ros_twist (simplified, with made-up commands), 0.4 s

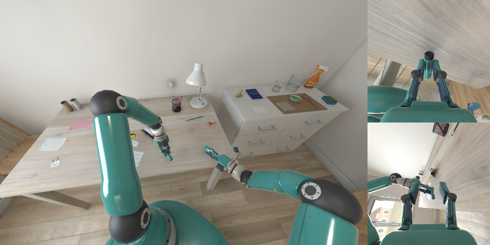R 487 156 138, 14 98 -12, 29 -15 -95, 50. L 366 365 60, -6 -27 -96, 96 -27 1, 18. Camera 124 48 751, 54 41 -73, 60 -80 0

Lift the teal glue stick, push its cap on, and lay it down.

right_twist: {linear: {x: 0.000, y: 0.000, z: 0.000}, angular: {x: 0.00, y: 0.00, z: 0.00}}
right_gripper: {position: 0.050}
left_twist: {linear: {x: -0.024, y: 0.015, z: -0.078}, angular: {x: 0.06, y: -0.01, z: -0.14}}
left_gripper: {position: 0.000}
